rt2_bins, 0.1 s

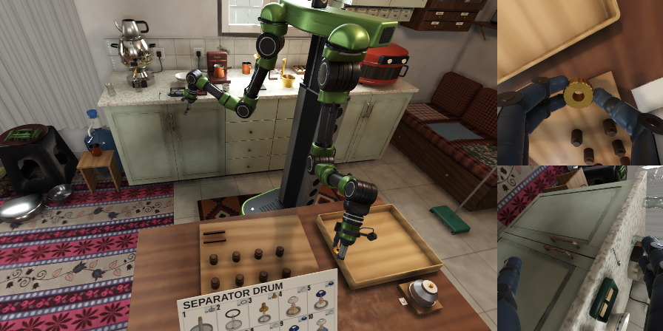R 445 -648 151, 51 -60 -62, 40 -47 79, 126, tips 0 -75 146, 12 74 147, -12 74 147. L 304 608 130, 0 0 -100, 77 64 0, 25, tips 0 21 145, 12 -21 146, -12 -21 146. Base. Camera 862 849 902, -43 -64 -64, -86 51 6

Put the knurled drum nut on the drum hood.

0 128 128 128 128 128 128 0 128 128 128 128 128 128 128 128 128 114 145 128 128 128 139 233 128 128 128 128 128 128 128 128 128 128 128 128
